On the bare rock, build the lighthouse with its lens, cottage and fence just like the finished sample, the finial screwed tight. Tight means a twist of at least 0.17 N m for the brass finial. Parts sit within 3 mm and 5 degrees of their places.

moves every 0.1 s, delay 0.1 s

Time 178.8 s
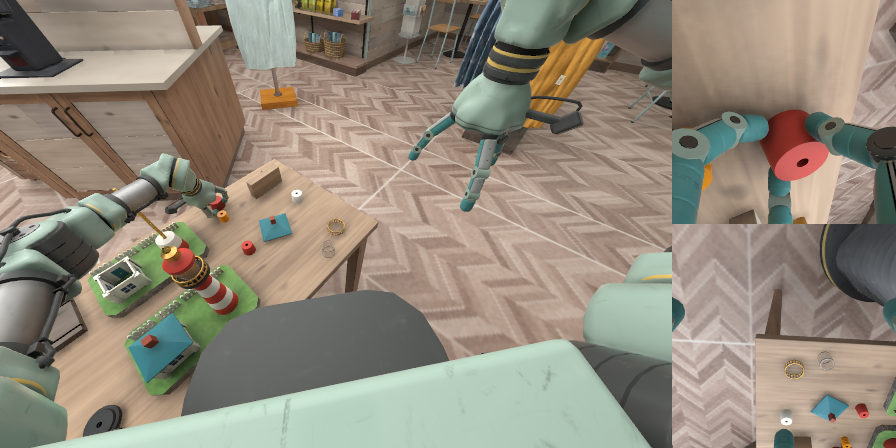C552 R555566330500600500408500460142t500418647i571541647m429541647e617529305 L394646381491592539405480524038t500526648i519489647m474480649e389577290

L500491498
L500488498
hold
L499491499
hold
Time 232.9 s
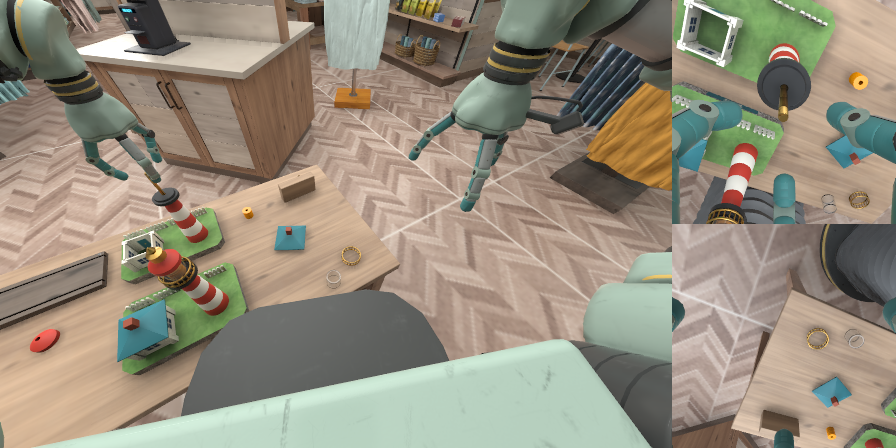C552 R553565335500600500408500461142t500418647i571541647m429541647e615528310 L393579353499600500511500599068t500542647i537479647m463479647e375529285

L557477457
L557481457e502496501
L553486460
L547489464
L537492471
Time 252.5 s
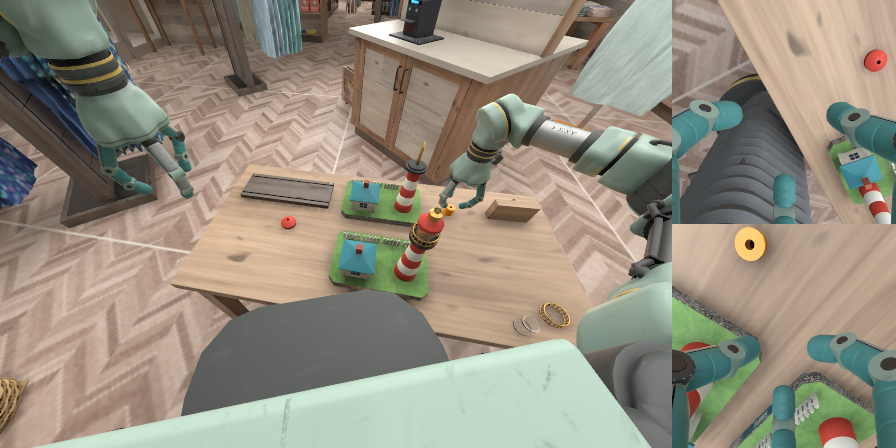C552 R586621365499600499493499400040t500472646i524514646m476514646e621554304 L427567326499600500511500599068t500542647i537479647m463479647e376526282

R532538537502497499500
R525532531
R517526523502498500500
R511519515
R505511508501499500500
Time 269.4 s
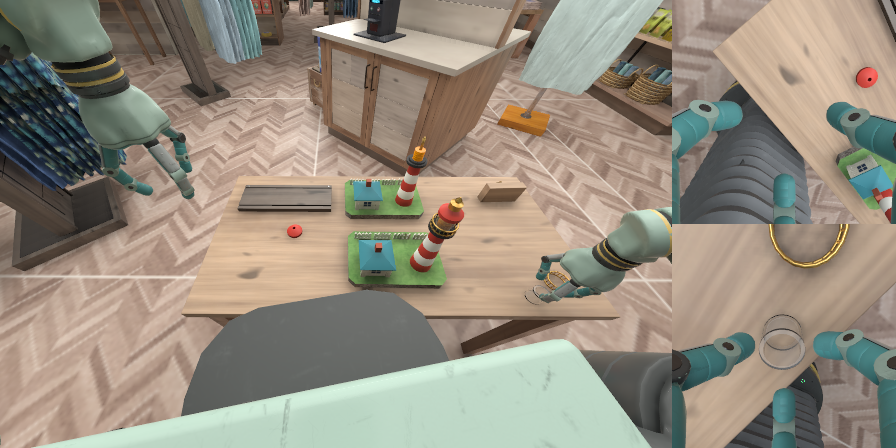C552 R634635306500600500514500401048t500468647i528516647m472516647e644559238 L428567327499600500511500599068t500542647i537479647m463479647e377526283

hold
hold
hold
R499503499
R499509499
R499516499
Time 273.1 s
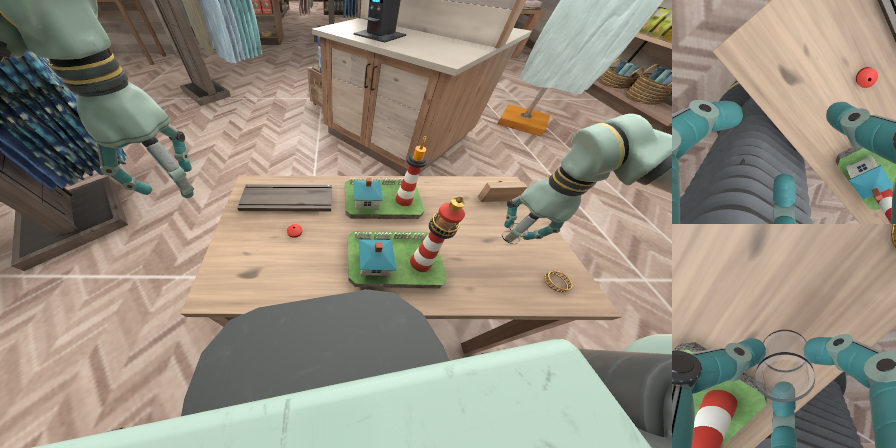C552 R610611334500600500514500401033t500476646i522513646m479512646e641552269 L428566327499600500511500599068t500542647i537479647m463479647e378526282

R458456547
R458456547
R458457547
R457457547
R456458547
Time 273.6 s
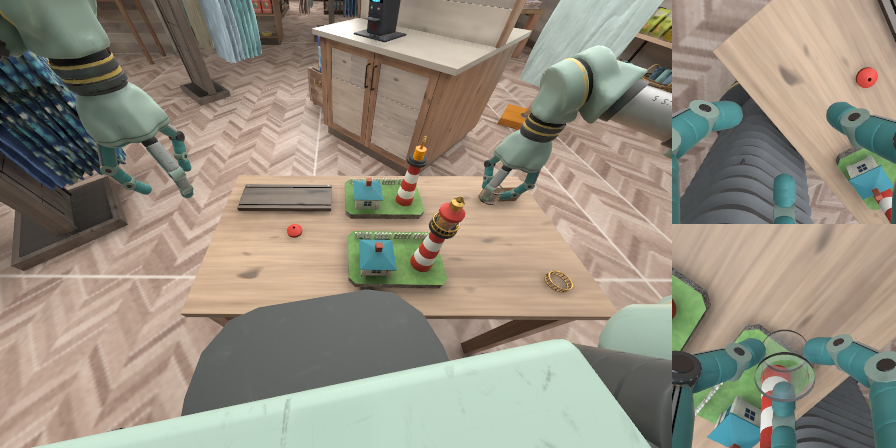C552 R594594353500600500514500401033t500476646i522513646m479512646e632542290 L428566327499600500511500599068t500542647i537479647m463479647e378525282

R456459547
R455461548
R455462549
R454464550501499500500
R454467550
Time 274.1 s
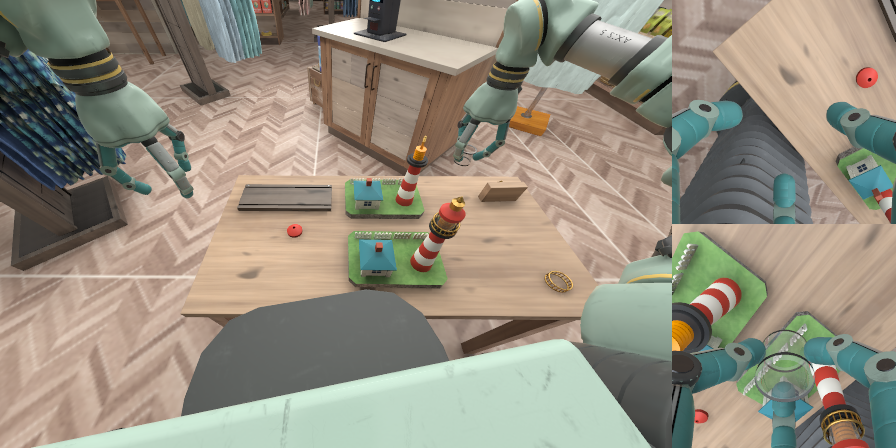C552 R578580371500600499514500401033t500476646i522513646m479512646e615532309 L429566327499600500511500599068t500542647i537479647m463479647e378525282

R454475550
R456486547
R467506535
R480524521
R492533509
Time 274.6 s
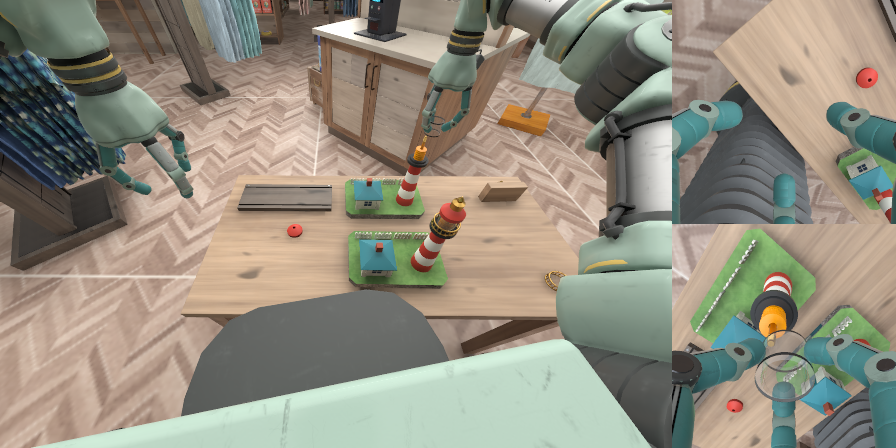C552 R560572387500600500514500401033t500476646i522513646m479512646e590523321 L427564324499600500511500599068t500542647i537479647m463479647e376523280

R498531502
R500520499
R500510498
hold
hold
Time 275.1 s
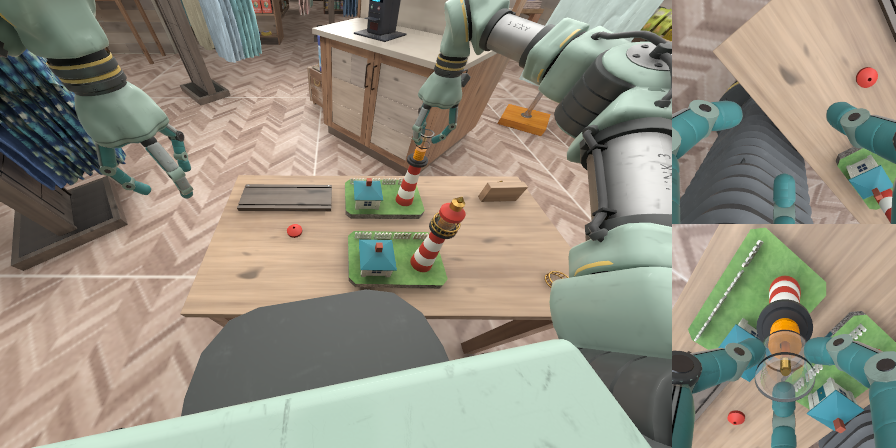C552 R561584391500600500515500401033t500476646i522513646m479512646e590532326 L429566326499600500511500599068t500542647i537479647m463479647e378525282

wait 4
R501499498
hold
hold
hold
R500500498501500499500
R500501498
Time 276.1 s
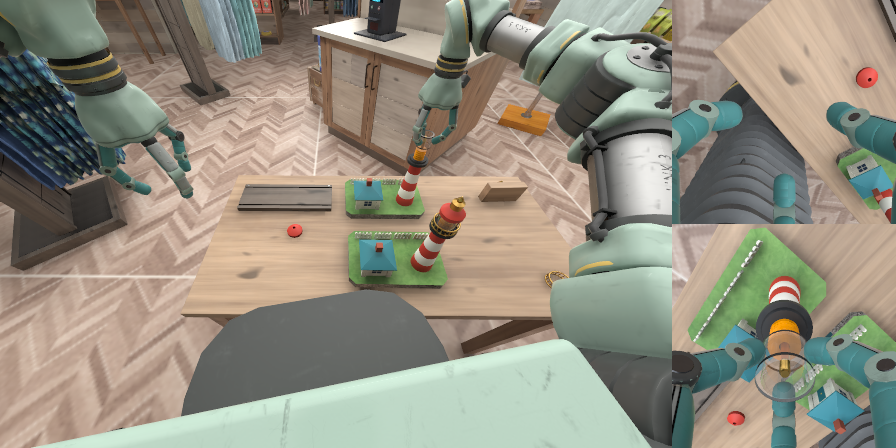C552 R559581388500600500514500401033t500476646i522513646m479512646e589529323 L427564324499600500511500599068t500542647i537479647m463479647e376523280

R500503498
R500504498501500499500
R500505498
R500505498
R500505498
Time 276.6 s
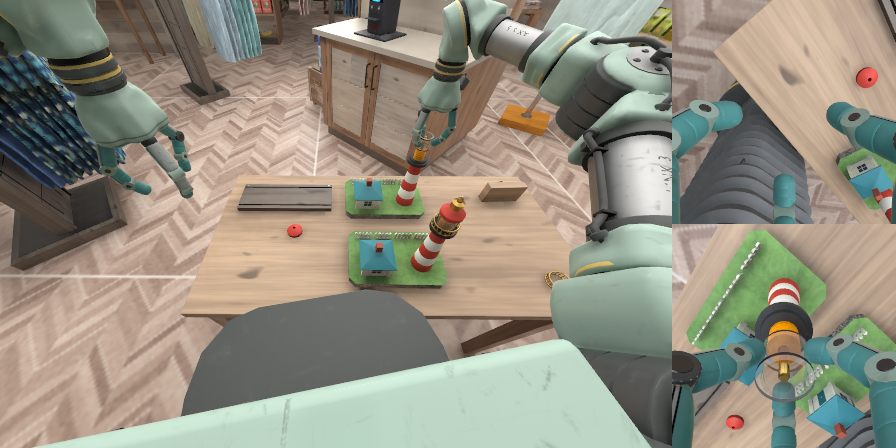C552 R559583388501600501514501401033t500476646i522513646m479512646e590530323 L427564324499600500511500599068t500542647i537479647m463479647e376523280

R500505498
R500506499
R500509499m513492493
R500512499
R500515498
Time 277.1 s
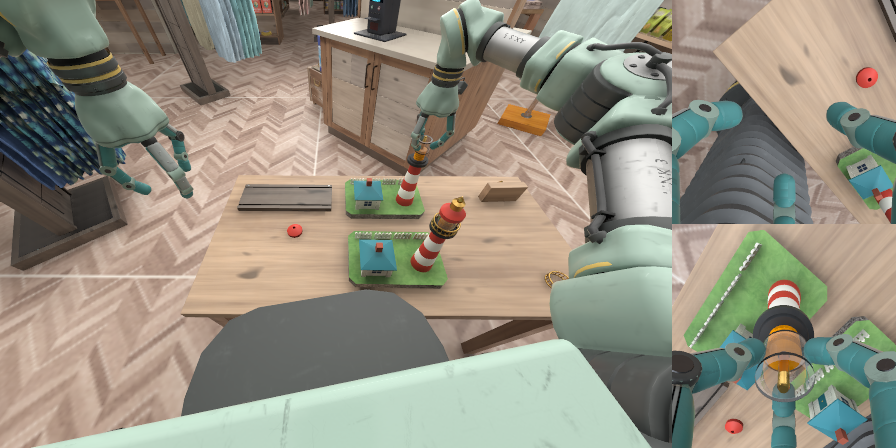C552 R559586388501600502514501401033t500476646i522513646m479512646e590532323 L427564324499600500511500599068t500542647i537479647m463479647e376523280

R500514498
R500511498
R500507499
hold
hold
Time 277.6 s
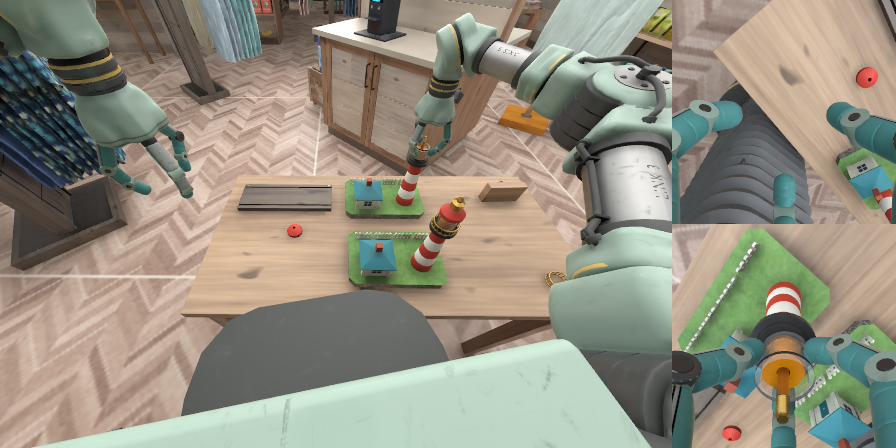C552 R560591388501600501514501401033t500476646i522512646m479512646e591535324 L427564324499600500511500599068t500542647i537479647m463479647e376523280

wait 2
Rt500505498i494496498m507496498
Rt500500501i499500500m501500500
Rt500498500i501501500m499501500
R500499498t500497500i502501500m498501500
Rt500497499i503502499m497502499
Rt500492500i507504500m493504500
Rt500485500i513508500m487508500
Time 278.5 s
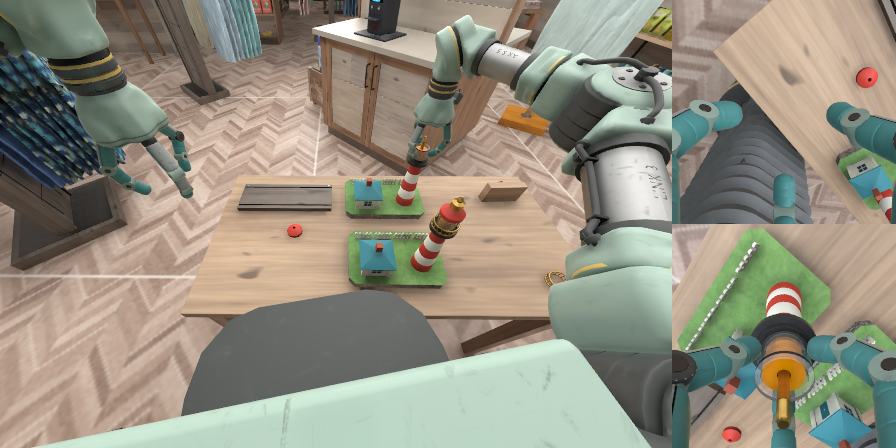C552 R560591388501600502514501401040t500472646i524514646m476514646e591535324 L427564324499600500511500599068t500542647i537479647m463479647e376523280

Ri511506501
hold
hold
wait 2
R500494499
R500487499
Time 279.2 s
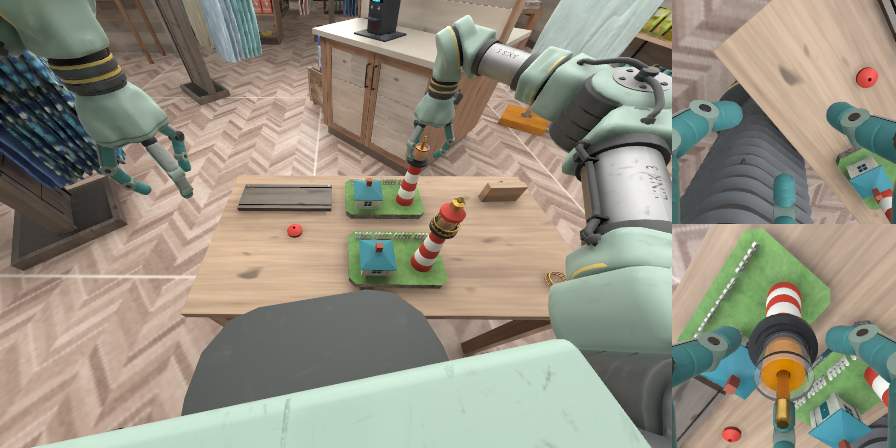C552 R560591388501600502514501401068t500458647i536521647m464521646e591535324 L427564324499600500511500599068t500542647i537479647m463479647e376523280

R500476499
R499464498
R507462492
R520467481
R537483470
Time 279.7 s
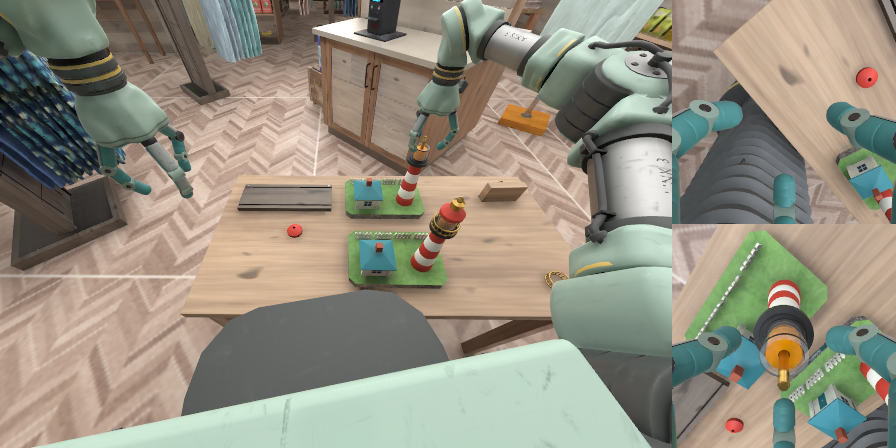C552 R560583388501600502514502401068t500458647i536521647m464521646e590530323 L427564324499600500511500599068t500542647i537479647m463479647e376523280

R549498461
R555511456
R556518454
R556523454
R555525454
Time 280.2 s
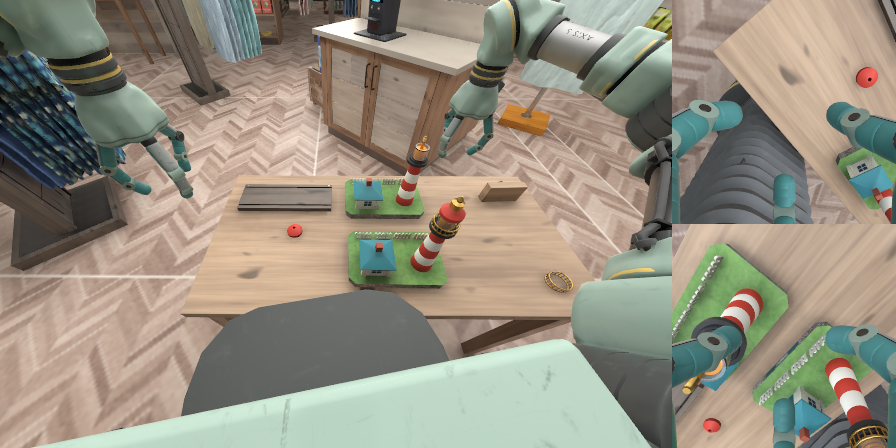C552 R578584377501600502515502401068t500458647i536521647m464521646e610533314 L429566326499600500511500599068t500542647i537479647m463479647e378525282

R555526454499500500500
R555527454
R555528454
R555529455
R554529455
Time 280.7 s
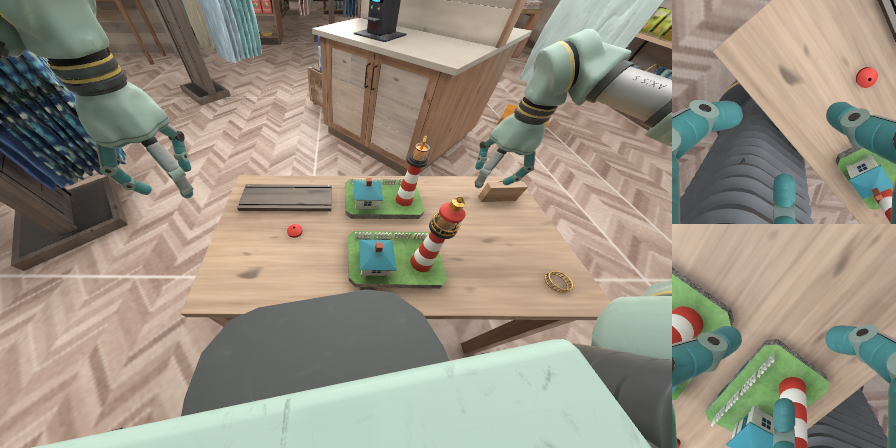C552 R599594361501600502515501401068t500458647i536521647m464521646e629540296 L429566327499600500511500599068t500542647i537479647m463479647e378525282

R553530456
R553531456499501500500
R553532456
R552533456
R552533457
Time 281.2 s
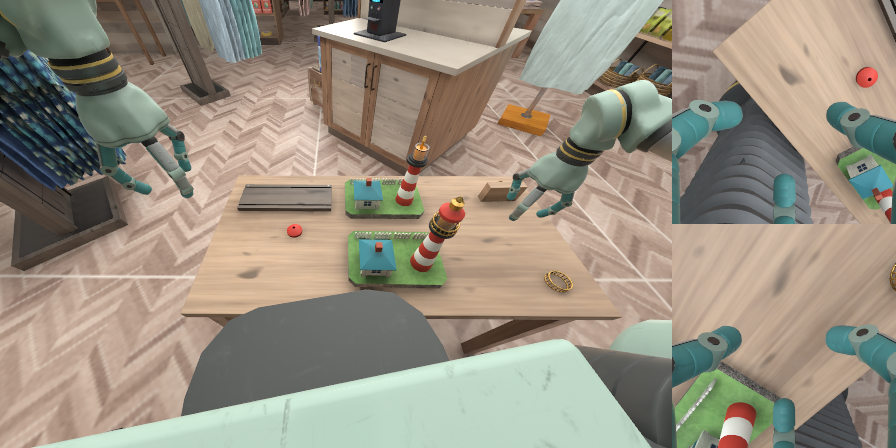C552 R620607344501600501514501401068t500458647i536521647m464521646e639549276 L428566327499600500511500599068t500542647i537479647m463479647e378525282

R552534457500500500500
R551536458
R550538458
R548539460500500500500e503513466
R544539463
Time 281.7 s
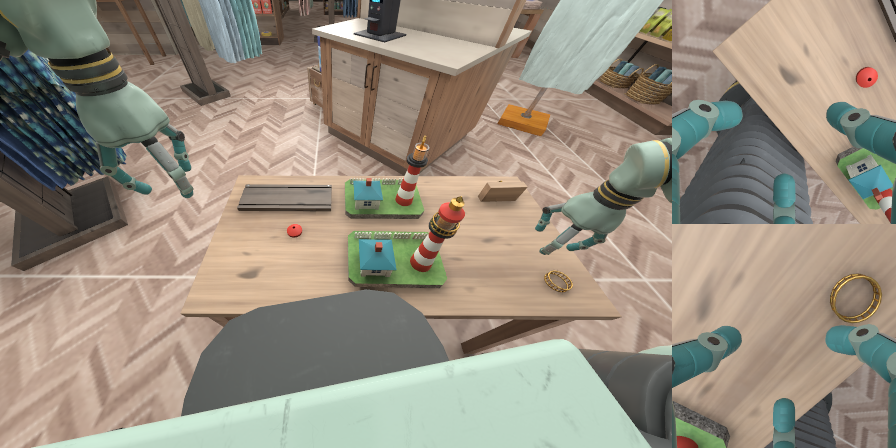C552 R638619330500600500514500401068t500458647i536521647m464521646e643555258 L428566327499600500511500599068t500542647i537479647m463479647e377526282

R538538468
R529536475500500500500
R519531483
R511522489
R505513494
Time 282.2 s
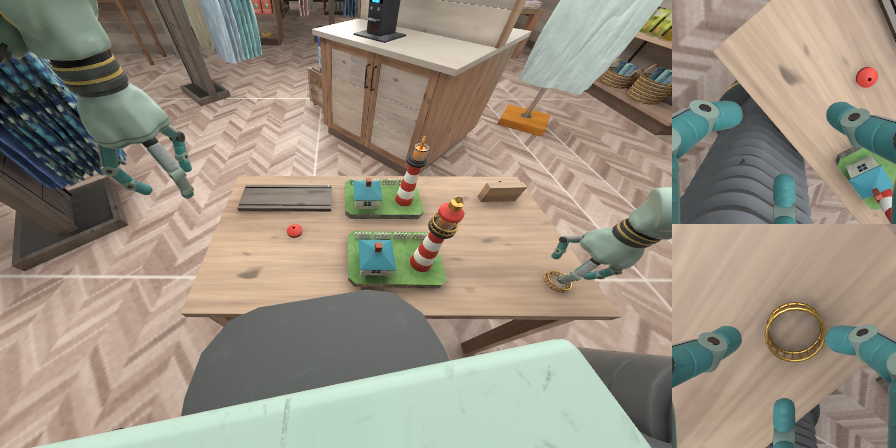C552 R653636318500600500514500401068t500458647i536521647m464521646e644558250 L428566327499600500511500599068t500542647i537479647m463479647e377526283

hold
hold
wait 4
R499497500
hold
hold
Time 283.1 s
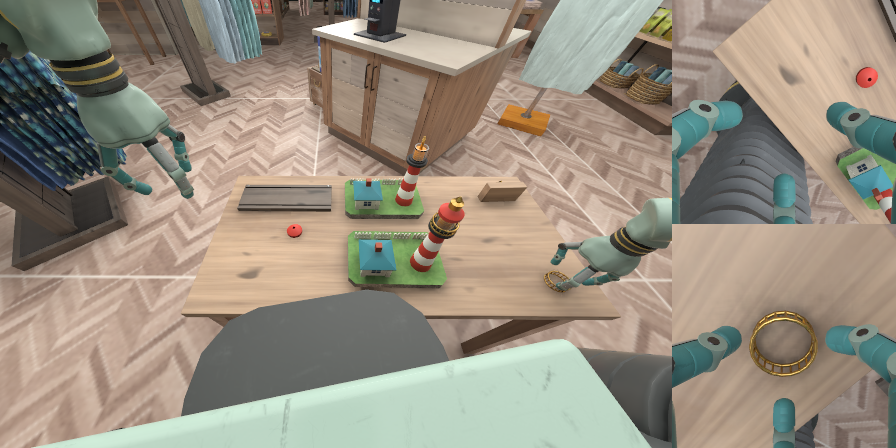C552 R655640316500600500514500401068t500458647i536521647m464521646e644559250 L428566327499600500511500599068t500542647i537479647m463479647e377526282

R499498500
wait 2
R499503499
R499508499
R499514499
R499517499
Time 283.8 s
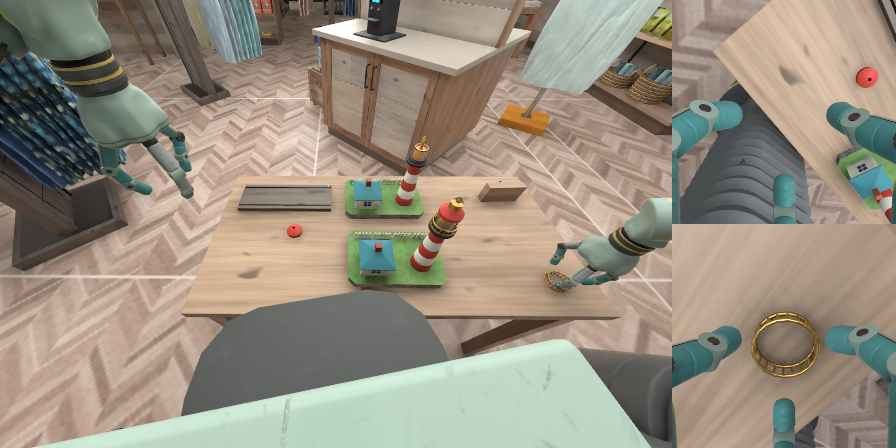C552 R655640317500600500514500401068t500458647i536521647m464521646e644559250 L428566327499600500511500599068t500542647i537479647m463479647e377526283

R500516499
R499513499
R499508499
hold
hold
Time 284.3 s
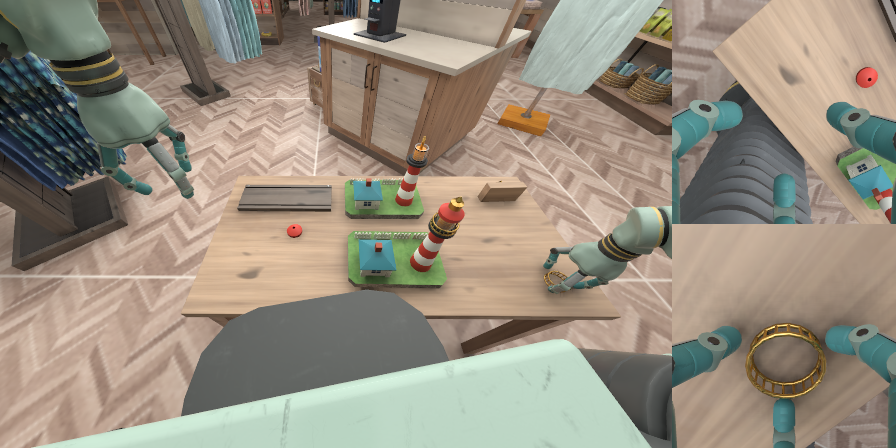C552 R655647317500600500514500401068t500458647i536521647m464521646e644558253 L428566327499600500511500599068t500542647i537479647m463479647e377526282

hold
hold
Rt500508500i495497500m507496501
Rt500510500m509495501
Rt500505500m504498500
Rt500504500i495497500m504497500
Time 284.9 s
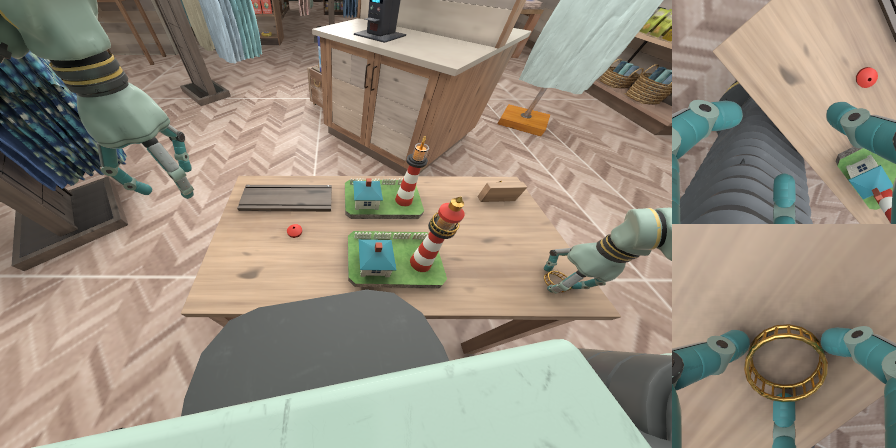C552 R655647317500600500514500401058t500464647i533519647m468519647e644558253 L428566327499600500511500599068t500542647i537479647m463479647e377526282

Ri495498499m504497499
Rt500508498i491495497m510494497
Rt500512497i486492495m515492495
Rt500512496i486491495m516491495
R499495499m515492495
R499489500
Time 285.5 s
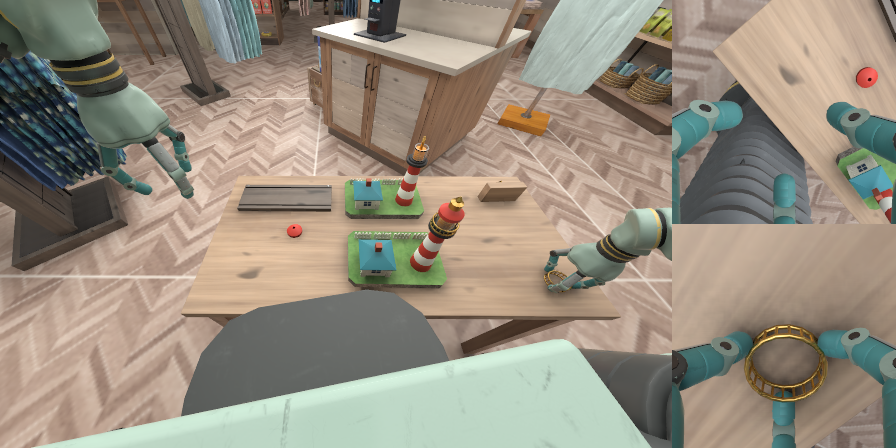C552 R655647317500600500514500401053t500466647i531518647m470517647e644558253 L428566327499600500511500599068t500542647i537479647m463479647e377526282

R496480502
R491470506
R483462512
R475455518
R467451524
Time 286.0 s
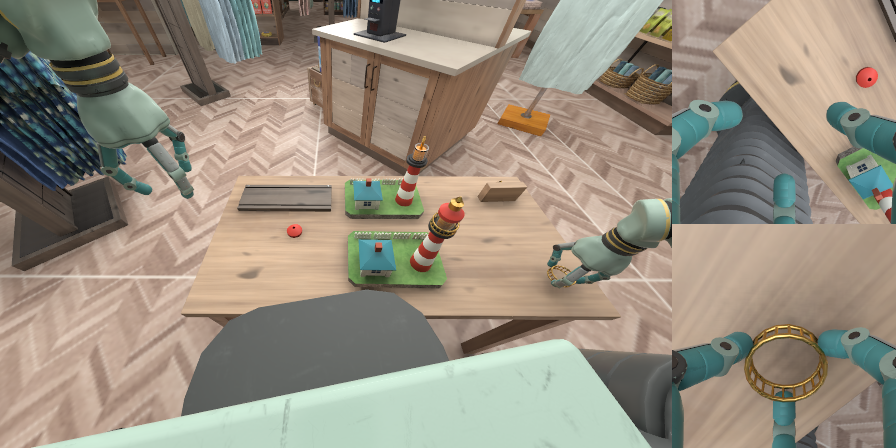C552 R653640318500600500514500401053t500467646i531518647m470517647e644558252 L428566327499600500511500599068t500542647i537479647m463479647e377526282

R461448529
R458448532
R455449533
R454451534
R453452535
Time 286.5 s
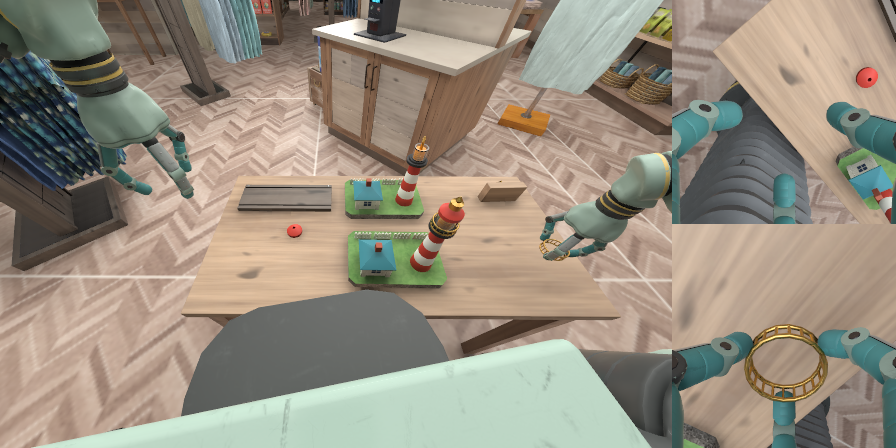C552 R641624328500600500514500401053t500467646i531518647m470517647e643555259 L428566327499600500511500599068t500542647i537479647m463479647e377526282

R452454536
R451455536
R450457537
R450457537
R449459538
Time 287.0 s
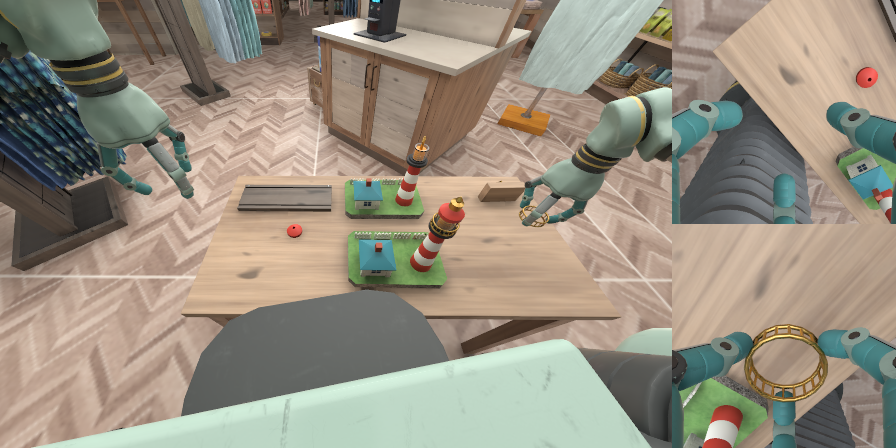C552 R623606342500600500514500401053t500467646i531518647m470517647e639550275 L428566327499600500511500599068t500542647i537479647m463479647e377526282

R449460538
R448461539e469475552
R448462539e465472551
R447463539e461473551
R446465540
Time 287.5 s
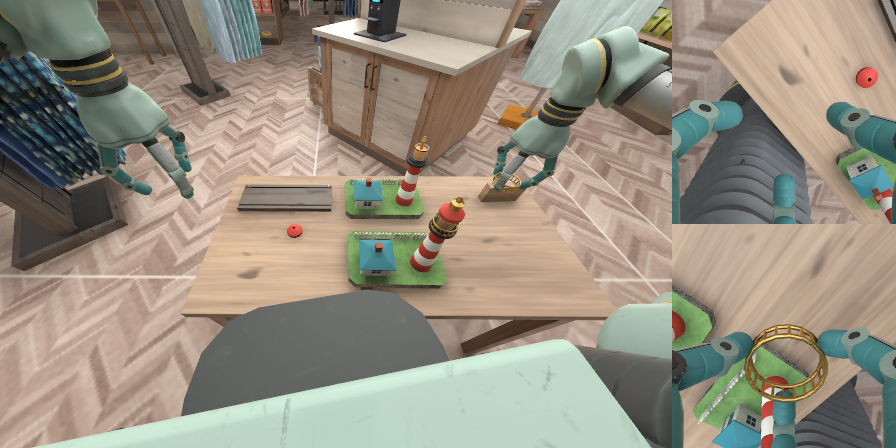C552 R602590358500600500514500401053t500467646i531518647m470517647e630541294 L428566327499600500511500599068t500542647i537479647m463479647e378526282

R446467540
R445469541
R444472541
R443475542
R443481542501499500500
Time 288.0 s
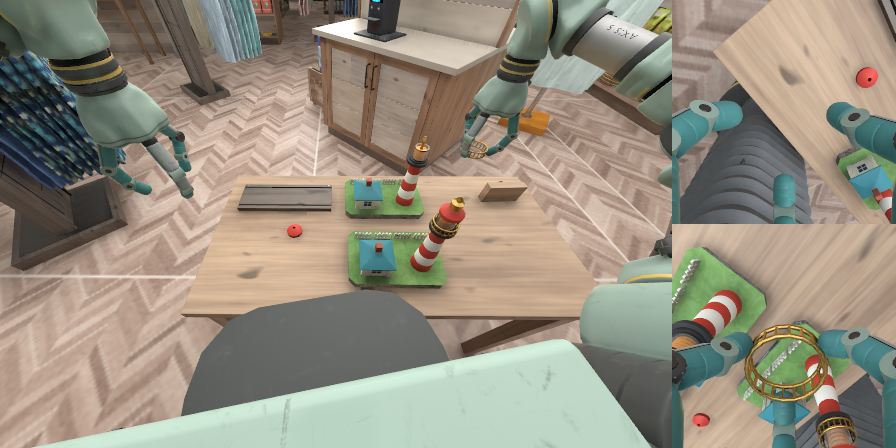C552 R582578374500600500514500401053t500467646i531518647m470517647e613532311 L429566327499600500511500599068t500542647i537479647m463479647e378525282

R444489542
R452503535
R466520524
R481530513
R492532505
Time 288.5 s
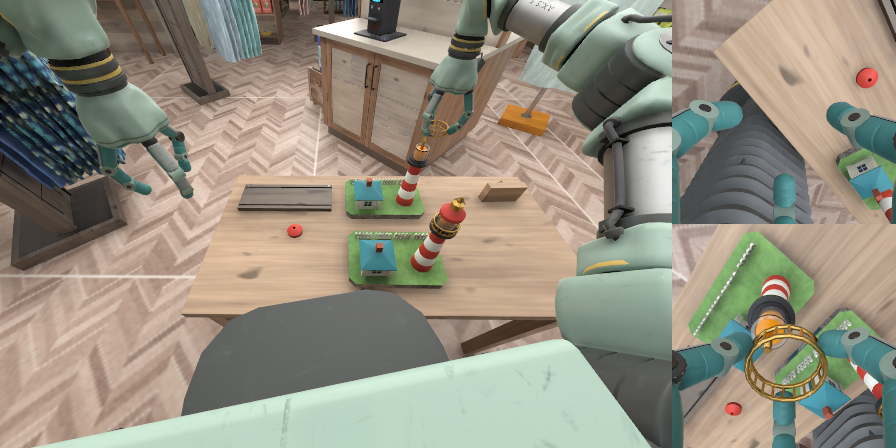C552 R563572385500600500514500401053t500467646i531518647m470517647e590526322 L427564324499600500511500599068t500542647i537479647m463479647e376523280

R498525501
hold
R500506498
hold
hold
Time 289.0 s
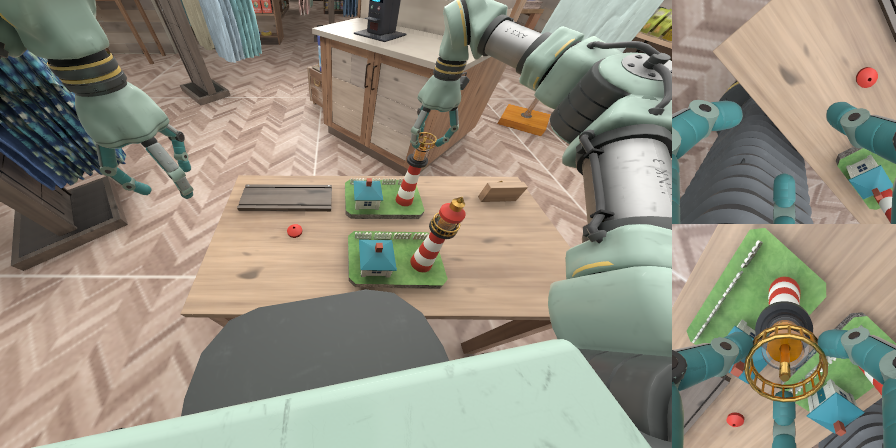C552 R561585391500600500515500401053t500467646i531518647m470517647e591534327 L429566326499600500511500599068t500542647i537479647m463479647e378525282

hold
hold
hold
hold
R501499498
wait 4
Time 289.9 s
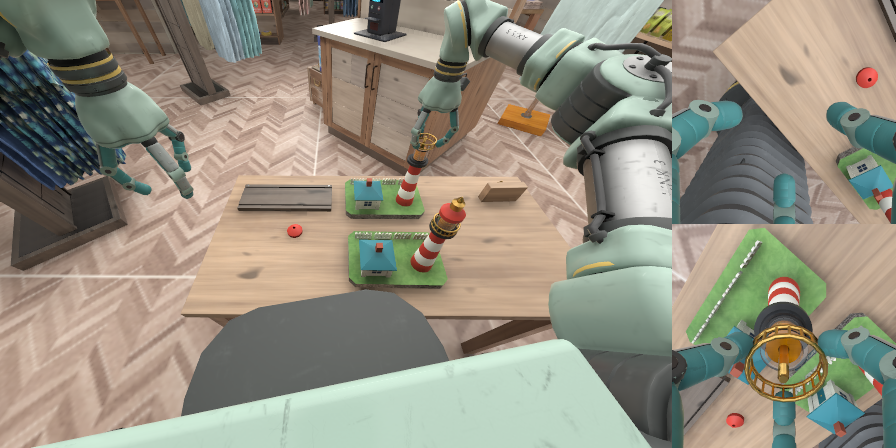C552 R560583388500600500514500401053t500467646i531518647m470517647e590532324 L427564324499600500511500599068t500542647i537479647m463479647e376523280

R499499498499500500500
R498500498498500499500m514491495
R498503498
R498505498
R499507498
R500509499
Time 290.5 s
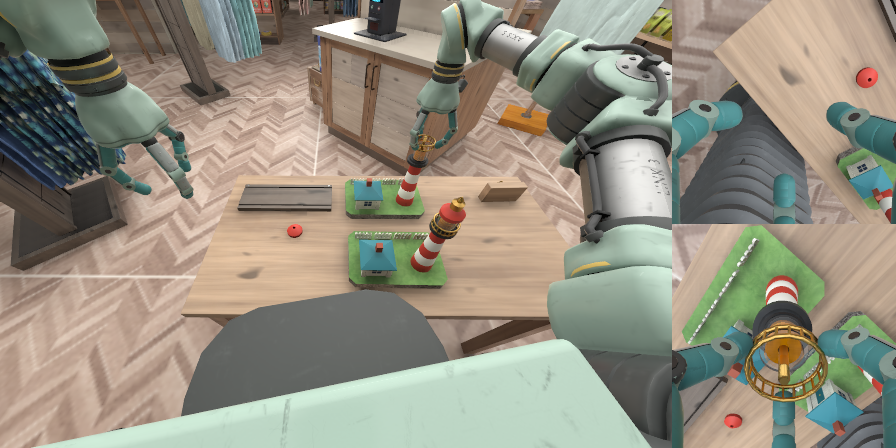C552 R559584388501600499514498401053t500467646i531518647m470517647e589532324 L427564324499600500511500599068t500542647i537479647m463479647e376523280

R500511499
R500514498
R500518498
R500521498
R500521499
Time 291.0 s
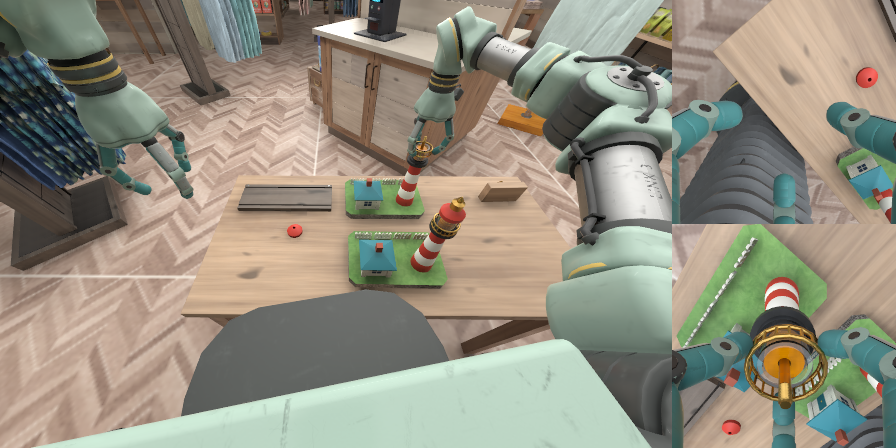C552 R559590388501600499514498401053t500467646i531518647m470517647e589535324 L427564324499600500511500599068t500542647i537479647m463479647e376523280

R500518499
hold
R500505498
hold
hold
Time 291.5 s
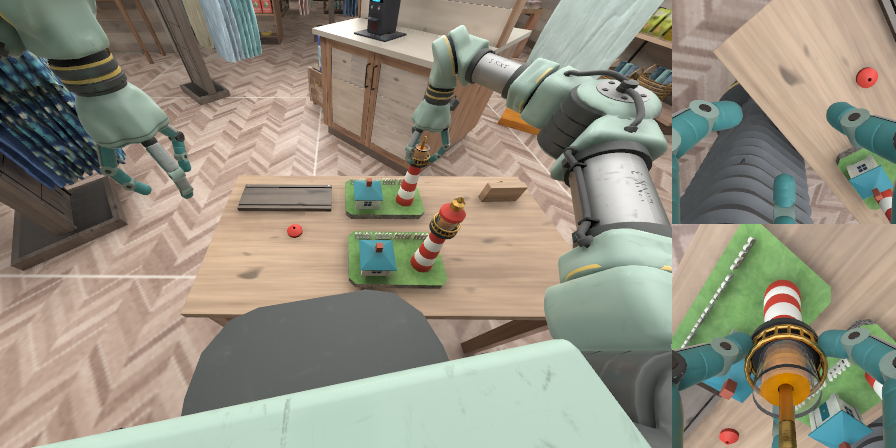C552 R559595388501600499514498401053t500466646i531518647m470517647e590539325 L427564324499600500511500599068t500542647i537479647m463479647e376523280

hold
Rt500506498i493496498m507496498
Rt500501500i499500500m501500500
Rt500499500i501501500m499501500
Rt500497500i502501500m498501500
Rt500496500i503502500m497502500
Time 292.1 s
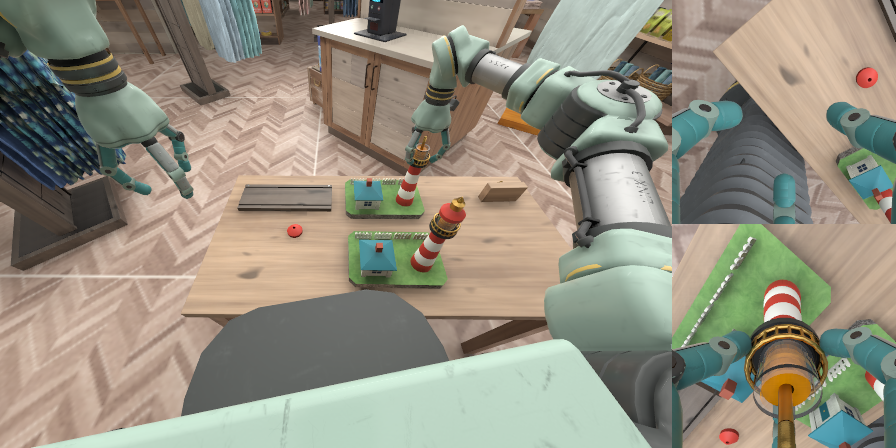C552 R559595388501600499514499401057t500465647i533519647m469518647e590539325 L427564324499600500511500599068t500542647i537479647m463479647e376523280

Rt500494500i505502500m495503500
Ri503501500
Ri501501500
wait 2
R500494499
R500487499
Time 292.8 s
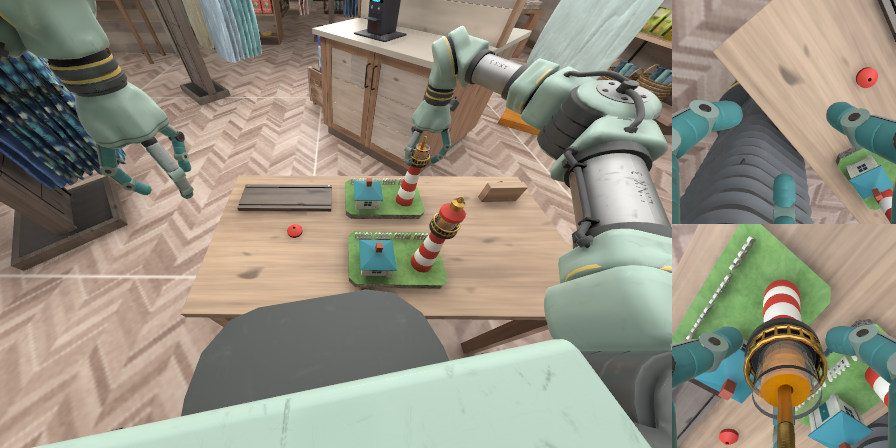C552 R559596388501600499514498401067t500459646i536521647m464521647e590539325 L427564324499600500511500599068t500542647i537479647m463479647e376523280

R500477499
R500466498
R498455496
R493446493
R482448486
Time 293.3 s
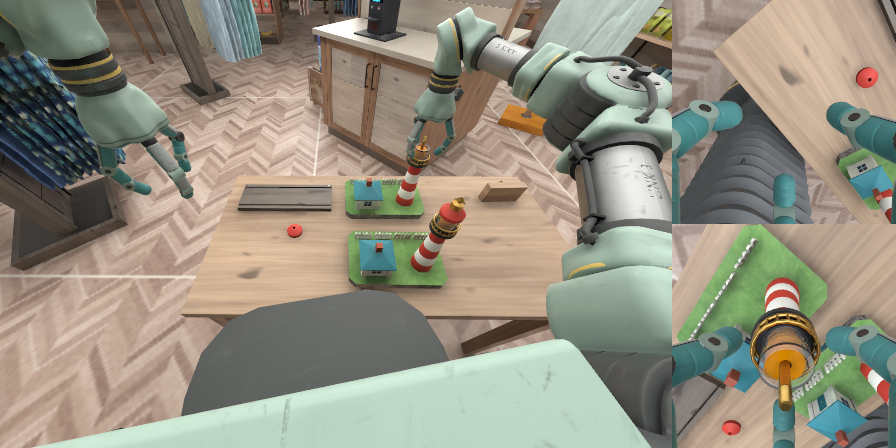C552 R559589388501600499514499401067t500459646i536521647m464521647e589534324 L427564324499600500511500599068t500542647i537479647m463479647e376523280

R466460476
R451478468
R442494464
R438506464
R436513466
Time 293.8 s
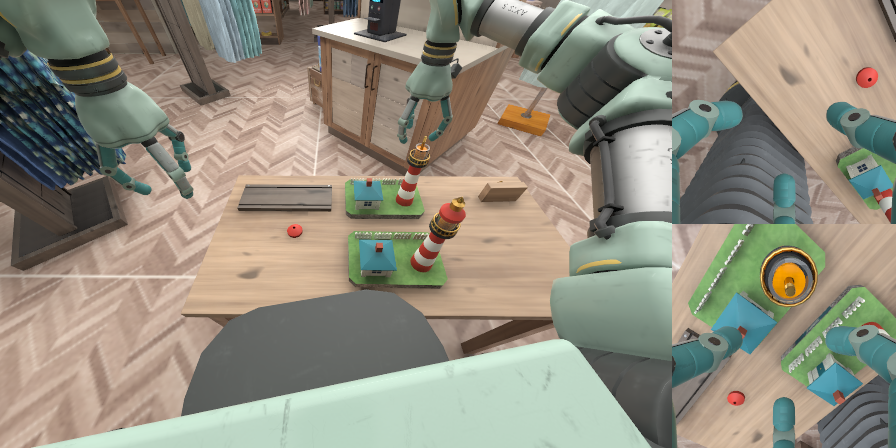C552 R549574381501600499514499401067t500459646i536521647m464521647e587526324 L427564324499600500511500599068t500542647i537479647m463479647e376523280

R436519469e476519513
R436522471500500501500
R436527473
R437529476
R437532478
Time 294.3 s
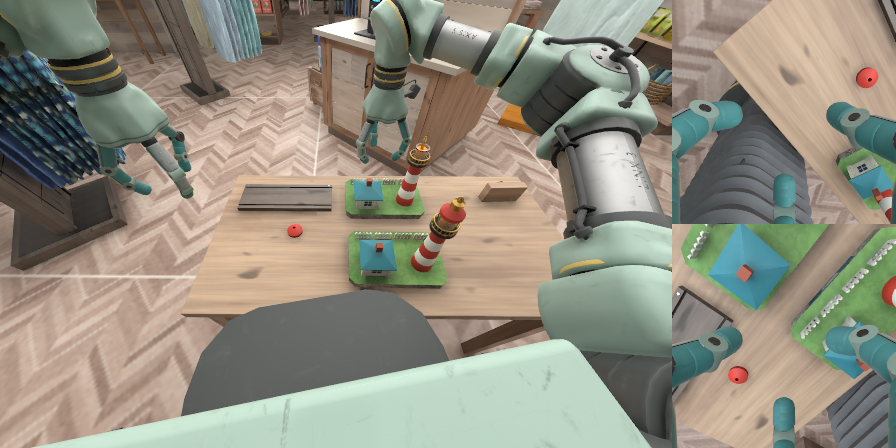C552 R522581369501600499514499401067t500459646i536521647m464521647e579532328 L427564324499600500511500599068t500542647i537479647m463479647e376523280

R438534480501501501500
R439537482
R441539484
R442542486
R443544488
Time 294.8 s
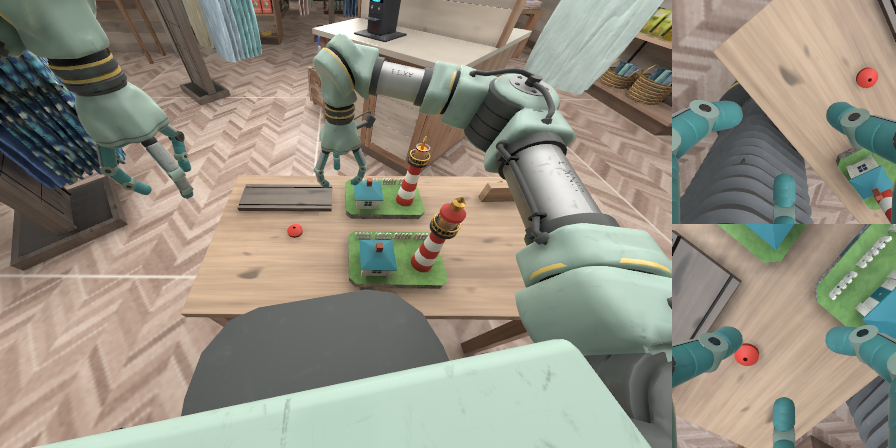C552 R499594362501600500513499401067t500459646i536521647m464521647e562541333 L427564324499600500511500599068t500542647i537479647m463479647e376523280

R445547490
R447549492
R451552494e451540494
R455554495
R463554496
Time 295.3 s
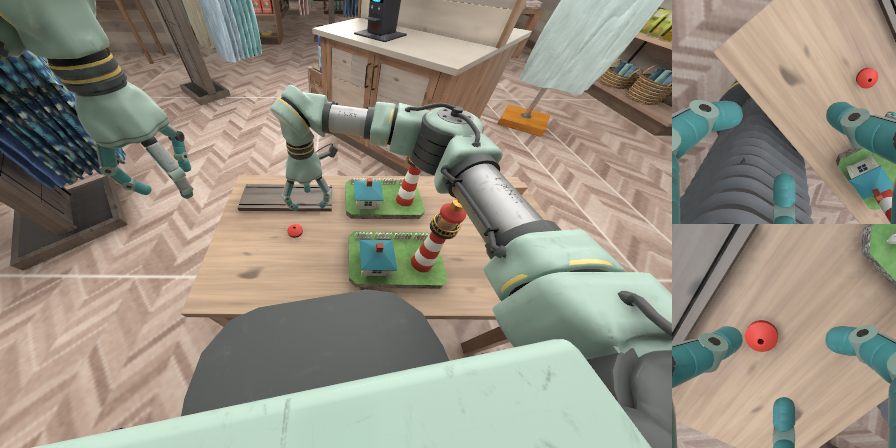C552 R479611359501600499513499401067t500459646i536521647m464521647e543553334 L427564324499600500511500599068t500542647i537479647m463479647e376523280

R471551498
R480544498
R488536499501500501500
R494526499
hold
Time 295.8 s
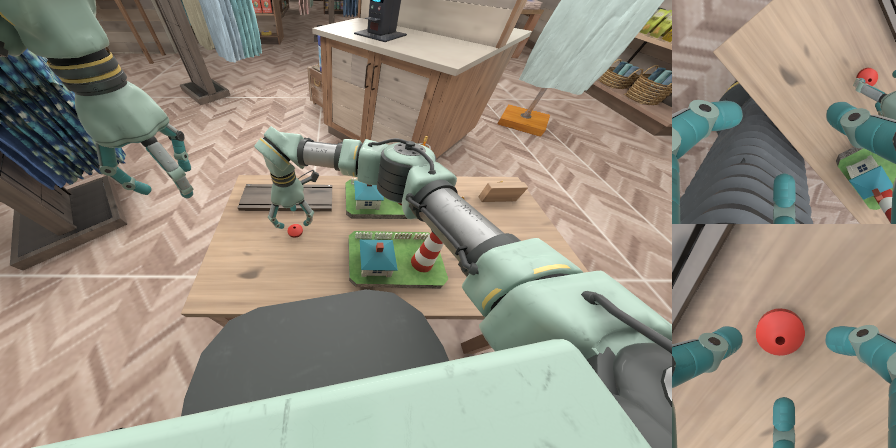C552 R466632358501600499513499401067t500459646i536521647m464521647e530566330 L427564324499600500511500599068t500542647i537479647m463479647e377523280

hold
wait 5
R502499499
hold
hold
R503503499t500501500i498499500m502499500
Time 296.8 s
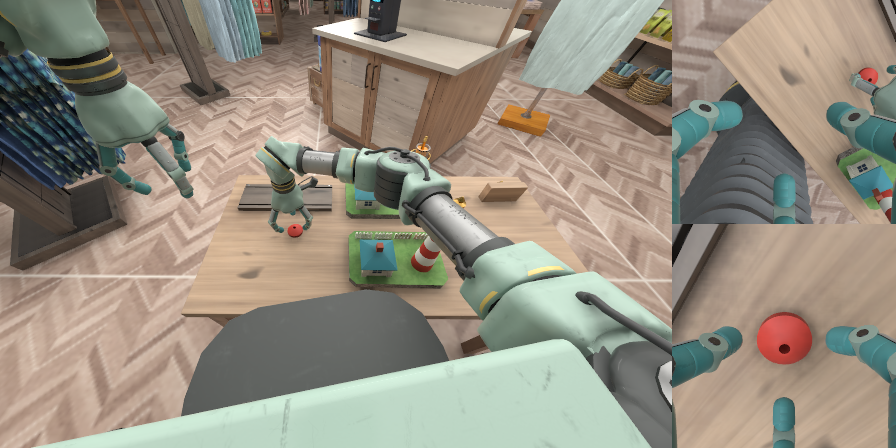C552 R465636358500600500513500401067t500459646i536521647m464521647e530569329 L427564324499600500511500599068t500542647i537479647m463479647e376523280

R503508499500499500500t500505499i493496498m507496498
R503516500t500501500i498499500m502499500
R503521500t500506500i493496499m507496499
R502521499t500501501i501500501m499501501
R502518499
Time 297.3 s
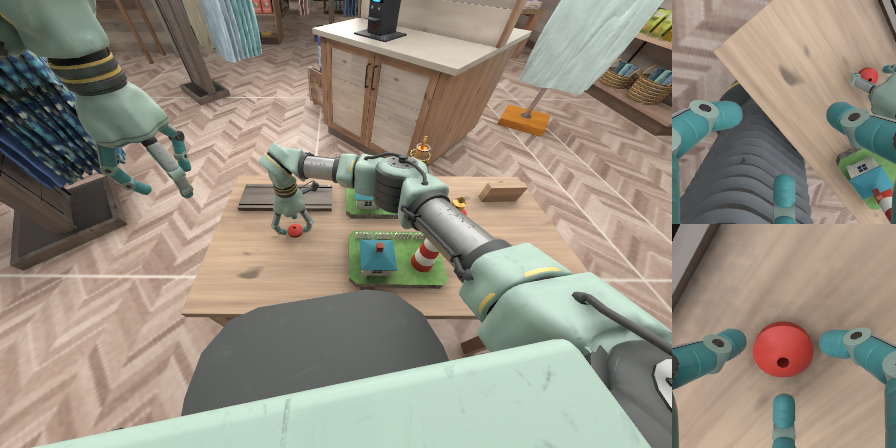C552 R466640358500600500514500401059t500462646i532519646m468518646e530571329 L427564324499600500511500599068t500542647i537479647m463479647e376523280

R501512498
R501506499t500499500
hold
hold
Rt500505500i496498500m503498500
Rm508495500
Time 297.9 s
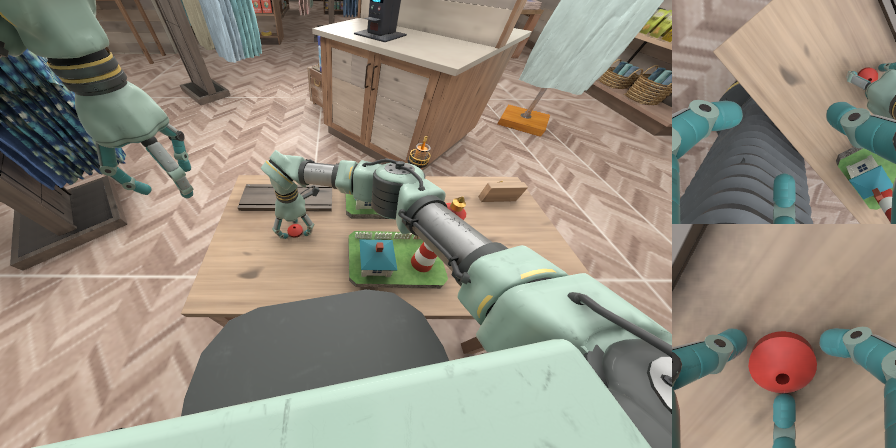C552 R466645358500600500514500401059t500462647i532518647m468519647e529574328 L427564324499600500511500599068t500542647i537479647m463479647e376523280

Rt500506500i495498500m504497500
Rt500506500i495498500m504497500
Rt500505500i496498500m504497500
Ri496497500
Ri499499500m501499500
